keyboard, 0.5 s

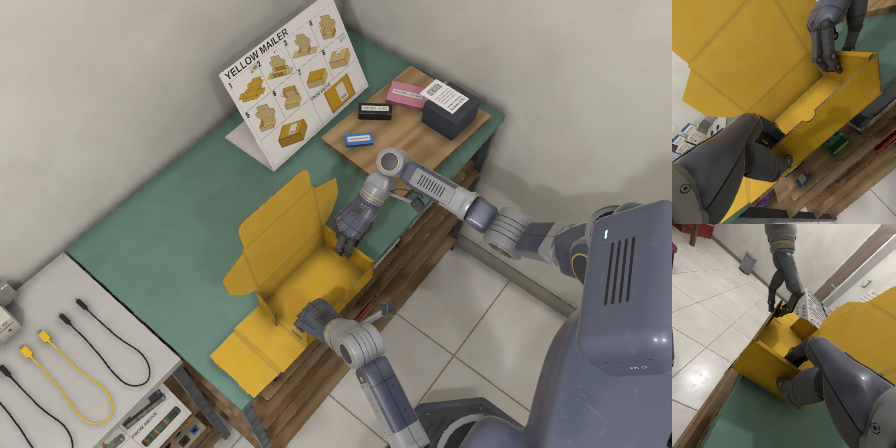R 35 1208 684, -17 97 -15, -63 -22 -74, 3, tips 15 44 121, 22 62 125, 5 63 123, -10 43 56, -22 42 51. L -34 1211 490, -9 99 11, 63 14 -76, 4, tips 15 -42 122, 21 -64 124, 5 -59 124, -12 -60 122, -27 -62 109. Base. Camera 2039, 0 85 53, 100 0 0

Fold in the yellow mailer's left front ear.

R> d3 r2 s2 q3 x3 L> d13 s6 q3 x4
